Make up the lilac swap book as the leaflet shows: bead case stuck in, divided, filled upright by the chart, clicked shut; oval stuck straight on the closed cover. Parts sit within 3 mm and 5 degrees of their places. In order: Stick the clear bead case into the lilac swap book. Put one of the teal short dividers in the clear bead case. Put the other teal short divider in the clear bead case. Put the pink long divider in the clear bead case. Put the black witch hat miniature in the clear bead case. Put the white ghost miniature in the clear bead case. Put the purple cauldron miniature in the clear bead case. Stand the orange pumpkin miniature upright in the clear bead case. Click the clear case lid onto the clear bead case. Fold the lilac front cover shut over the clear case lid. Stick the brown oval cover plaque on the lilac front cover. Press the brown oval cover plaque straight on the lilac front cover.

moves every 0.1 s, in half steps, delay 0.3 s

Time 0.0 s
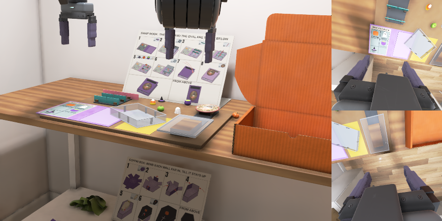C516 R514532485500600500591500459094e507494396 L429532553500600500591500459094e405485466

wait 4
L506508473
L511518442
L517528414e494534426
L519530404
L519534394
L521534389
L522534387
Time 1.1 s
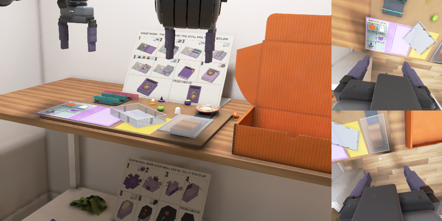C516 R514532485500600500591500459094e507494396 L432537536500600500591500459094e403492451

L524536387
L522536387
L521534389
L520534387
L522534387
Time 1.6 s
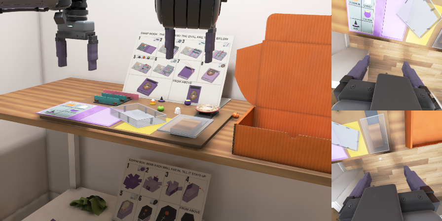C516 R514532485500600500591500459094e507494396 L438546508500600500591500459094e394497426

L522534387
L523534389
L523534389
L521534391
L519530402
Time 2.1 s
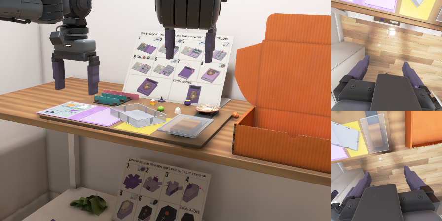C516 R514532485500600500591500459094e507494396 L444556476500600500591500459094e378494412

L517526416
L512520437
L507514456
L504506477
hold
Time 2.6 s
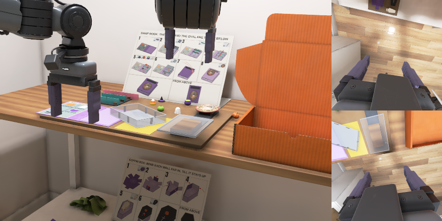C516 R514532485500600500591500459094e508494396 L449564449500600500591500459094e368492414

hold
hold
hold
B502501500
B508503500
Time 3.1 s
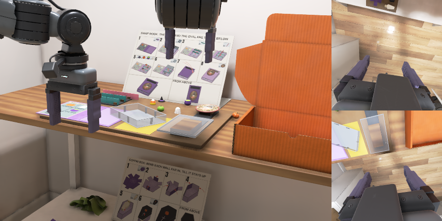C516 R514532485500600500591500459094e508494396 L450565445500600500591500459094e367492415

L500500502 B517506500
B527509500
B536512500
B543514499
B549516499
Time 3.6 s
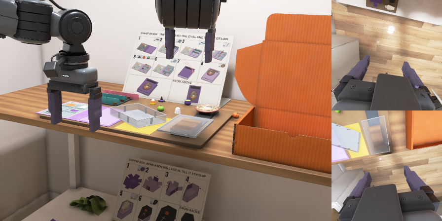C516 R515532490500600500591500459094e508494403 L451565450500600500591500459094e368492422

B554518500
B558520500
B561521499
B562521499
B563521500
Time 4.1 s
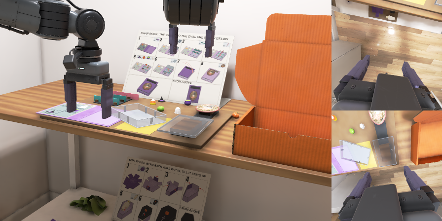C516 R518532522500600500591500459094e511494433 L454565482500600500591500459094e371492452

B562520500
B559520499
B555519499
B550517500
B544514500
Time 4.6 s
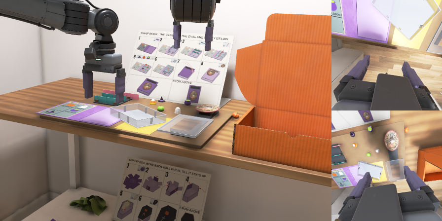C516 R522531555500600500591500459094e515494469 L457565515500600500591500459094e374492489

B537512500
B529510500
B520507500
B511504499
hold
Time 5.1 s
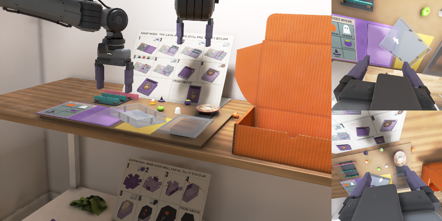C516 R524531581500600500591500459094e517494494 L460565542500600500591500459094e377492513

hold
hold
hold
hold
hold
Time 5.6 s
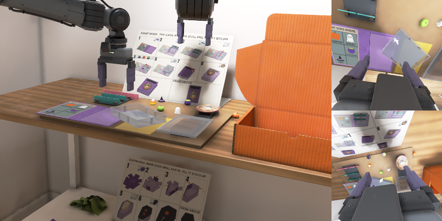C516 R525532585500600500591500459094e517494496 L460565545500600500591500459094e377492516

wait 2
Re490500502
hold
R500506488500492500460 L503504493500484500460
R505518467500480500460e485506468 L511510480500456500460
R507530442500470500460 L515516465500438500460
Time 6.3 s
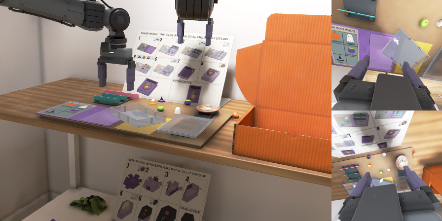C516 R525531585500600500591500459094e516494497 L460565546500600500591500459094e377492516

R506538426500460500500 L516520461500434500460
R509544418500452500460 L516520463500434500460
R512548409500448500461 L519520467500432500461
R511550405500446500500 L514522471500432500500
R511550405498446500500 L510522476500434500500
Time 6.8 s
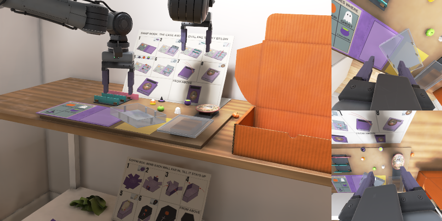C516 R526540569500600500600500490054e511496481 L464570537500600500599500513054e382493515

R511550407500446500500 L507524481500448500500
R511550407500446500500 L506528487500472500500
R511550405500446500500 L504524489500490500500
R511550405500446500500 L502512498
R511548405500446500500
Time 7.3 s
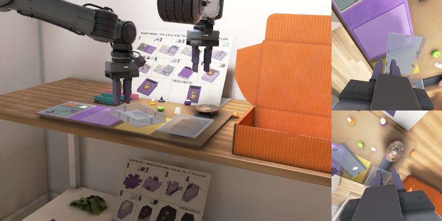C516 R529553545500600500593500537028e507494457 L467576532500600500581500559023e390493505

R512546409500446500500e559474424
R511544415500452500500e582468430
R511538427500460500500e581464438
R505530442500468500500
R503522457500476500500
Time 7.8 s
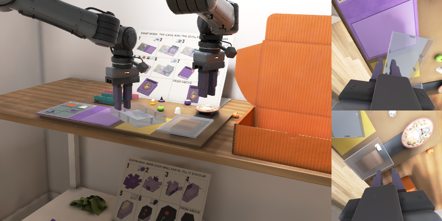C516 R533567517500600500558500581028e519487436 L467578531500600500579500561023e391493504

R504514473500484500500
hold
hold
hold
R500500500
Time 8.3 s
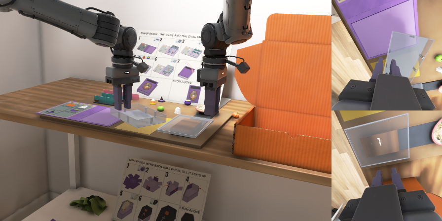C516 R534573506500600500541500591028e532480428 L467578531500600500579500561023e391493504

hold
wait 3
L502518502
L502536502
L502538498
L500530498
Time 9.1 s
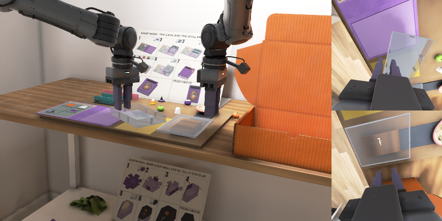C516 R534573507500600500541500591028e532480428 L467580531500600500579500561023e392493504

L500516500
hold
hold
L498500500500500500478
hold
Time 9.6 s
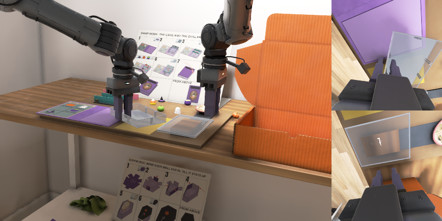C516 R534573507500600500541500591028e532480428 L468586531500600500579500561023e395492501

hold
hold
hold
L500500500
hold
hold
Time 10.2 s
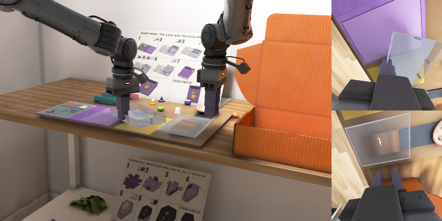C516 R534573507500600500541500591028e532480428 L467586531500600500579500561001e395492501

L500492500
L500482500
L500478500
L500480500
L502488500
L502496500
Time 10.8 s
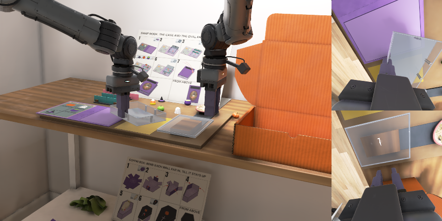C516 R534573507500600500541500591028e532480428 L467583531500600500579500561003e393492502

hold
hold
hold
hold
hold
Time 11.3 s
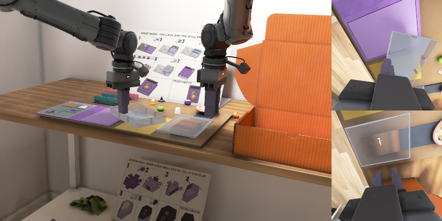C516 R534573507500600500541500591028e532480428 L468581531500600500579500561000e393492502

L498498500500500500522
hold
hold
hold
hold
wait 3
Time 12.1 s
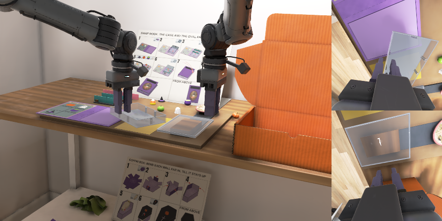C516 R534573507500600500541500591028e532480428 L467581531500600500579500561022e392492502

L500510500
L500522500
L500522498
L500518498
L500510500
hold
L500500500
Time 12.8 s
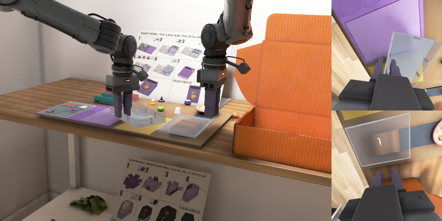C516 R534573507500600500541500591028e532480428 L467585531500600500579500561022e395492501

hold
L500500500500500500478
hold
hold
hold
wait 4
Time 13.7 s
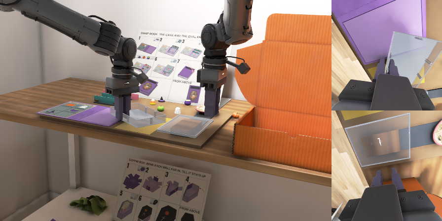C516 R534573507500600500541500591028e532480428 L467586531500600500579500561002e395492501

hold
L500498500
L500494500
L500492500
L500492500
L500490500
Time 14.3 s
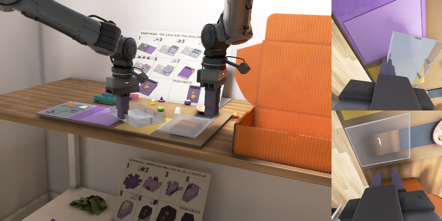C516 R534573507500600500541500591028e532480428 L467585531500600500579500561001e394492501

L500490502
L500492502
hold
hold
hold
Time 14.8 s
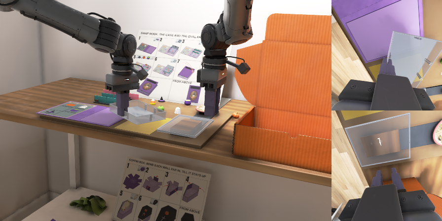C516 R534573507500600500541500591028e532480428 L467583531500600500579500561001e393492501

L491488506502514500500
L480476513502530500500
L467478524500542500500
L458486529498552500500
L451494532500556500500
L447498535500556500500
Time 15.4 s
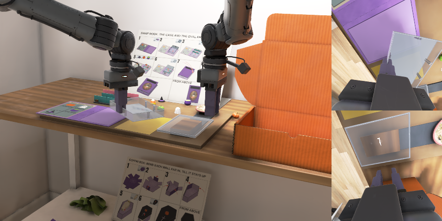C516 R534573507500600500541500591028e532480428 L464580533500600500588500548001e386492505

L445500535500556500500
L447502535500554500500
L451506532500554500500
L460512529500554500500
L471518519500540500500
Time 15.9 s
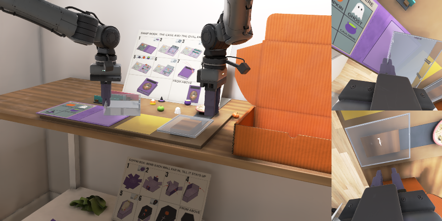C516 R534573507500600500541500591028e532480428 L450578542500600500600500496001e374489507

L482522511500522500500
L493514505500510500500
L498504502
hold
hold
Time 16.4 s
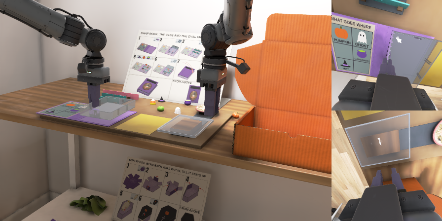C516 R534573507500600500541500591028e532480428 L441583548500600500592500460001e370488508

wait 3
L502504500
L502510500498500500500
L500512500
L500512500498500498500
L500512500
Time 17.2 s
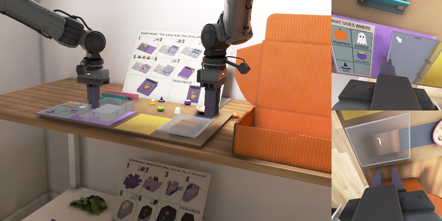C516 R534573507500600500541500591028e532480428 L441584548499600500591500459001e371488508

L500510500
L500508500
hold
hold
hold
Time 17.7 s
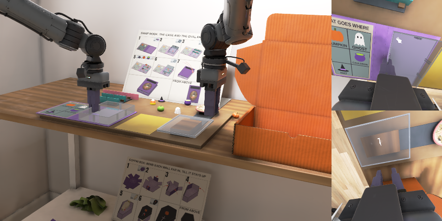C516 R534573507500600500541500591028e532480428 L441586548500600499591499459001e373488508

hold
hold
hold
L500504500
L500500500
hold
hold
L500500500500500500527
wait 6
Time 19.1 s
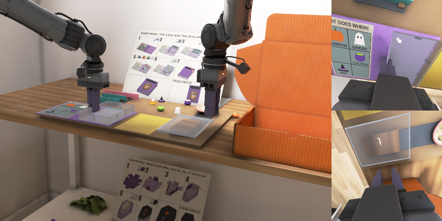C516 R534573507500600500541500591028e532480428 L441586548500600499591500459018e373488508

hold
L500472500
L500448502500504500500
L502456512500524500500
L504474526500546500500
L507482541502560500500
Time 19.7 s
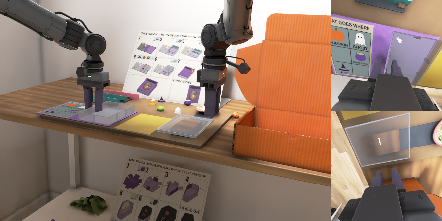C516 R534573507500600500541500591028e532480428 L441581548500600499591499459028e371487506

L508488551502566500500
L507492558500566500500
L509494557500566500500
L509496553500566500500
L509496553500566500500e526514548
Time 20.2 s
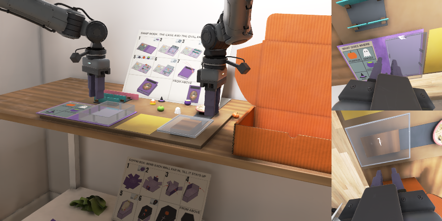C516 R534573507500600500541500591028e532480428 L443575558500600500560500420028e373490514

L509498555500566500500
L507500558500568500500
L508506547498568500500
L506512538500562500500
L504518528500542500500
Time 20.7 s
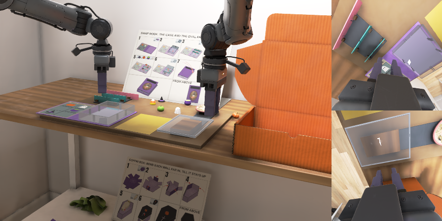C516 R534573507500600500541500591028e532480428 L445574574500600500499500400028e379493528

L501524518500520500500
L503516506
L500504502500502500500
hold
L500500500
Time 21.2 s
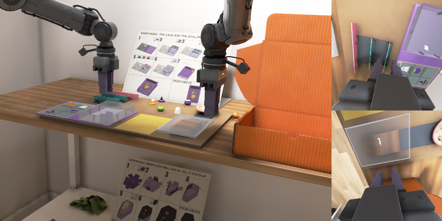C516 R534573507500600500541500591028e532480428 L446579582500600500460500409028e380492540

hold
hold
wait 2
L500514500
L500528498
L500528498
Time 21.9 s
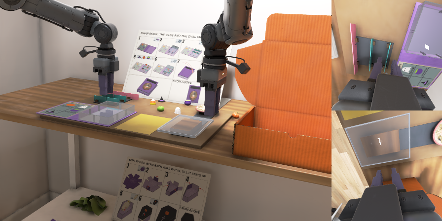C516 R534573507500600500541500591028e532480428 L446579582500600500459500409028e380492540

L500520500
L500510502
L500504500
hold
hold
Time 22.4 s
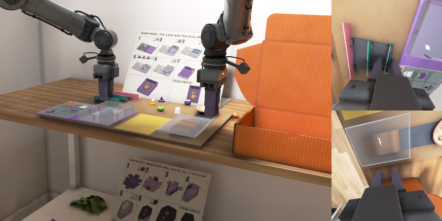C516 R534573507500600500541500591028e532480428 L446585582500600500459500409028e380492543

L500500500500500500472
hold
hold
hold
hold
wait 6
